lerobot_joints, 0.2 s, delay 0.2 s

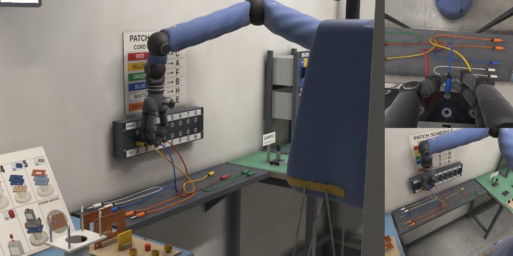R joints 111 18 -115 94 -70 18 75, 802 -17 1030, 0 0 -100, 0 100 0, 8, tips 0 -17 177, 15 12 178, -15 16 178. Torso joints 724. Base. Camera -635 1636 1481, 60 -78 -18, -79 -61 0
{"j1.pos": 111.2, "j2.pos": 17.5, "j3.pos": -115.3, "j4.pos": 94.0, "j5.pos": -70.2, "j6.pos": 18.4, "j7.pos": 75.4, "grip.pos": 5, "thumb_x.pos": 0.0, "thumb_y.pos": -16.6, "thumb_z.pos": 176.8, "index_x.pos": 15.2, "index_y.pos": 12.1, "index_z.pos": 178.3, "middle_x.pos": -15.2, "middle_y.pos": 15.6, "middle_z.pos": 177.6, "t1.pos": 724.3, "forward.pos": 0.0, "left.pos": 0.0, "turn_left.pos": 0.0}

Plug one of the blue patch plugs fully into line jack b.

{"j1.pos": 111.4, "j2.pos": 17.0, "j3.pos": -116.2, "j4.pos": 92.8, "j5.pos": -69.6, "j6.pos": 19.1, "j7.pos": 74.8, "grip.pos": 0, "thumb_x.pos": 0.0, "thumb_y.pos": 16.4, "thumb_z.pos": 158.8, "index_x.pos": 15.2, "index_y.pos": -12.9, "index_z.pos": 165.3, "middle_x.pos": -15.2, "middle_y.pos": -9.4, "middle_z.pos": 166.6, "t1.pos": 724.5, "forward.pos": 0.0, "left.pos": 0.0, "turn_left.pos": 0.0}
